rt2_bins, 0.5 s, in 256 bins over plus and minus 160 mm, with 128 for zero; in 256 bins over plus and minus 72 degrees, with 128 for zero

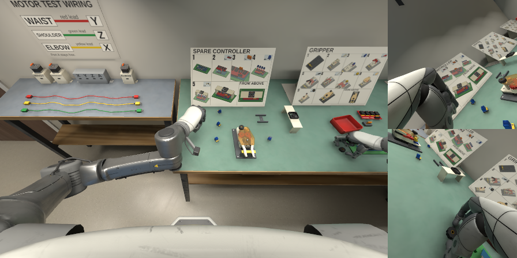R 478 -700 854, 4 2 -100, 88 48 4, 20, tips 16 25 122, 17 76 123, 7 47 80, -11 44 71. L 548 -39 991, 49 -29 -82, -72 40 -57, 0, tips 23 -48 87, 19 -51 134, 7 -47 80, -11 -43 71. Base. Head 0 55. Camera 126 -3 1530, 57 0 -82, 0 -100 0

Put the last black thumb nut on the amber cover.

0 128 129 128 128 128 128 230 130 134 128 129 121 128 128 128 128 128 128 128 128 128 128 128 128 128 255 128 128 128 128 128 128 128 128 128 128 128 128 128 128 128 128 128
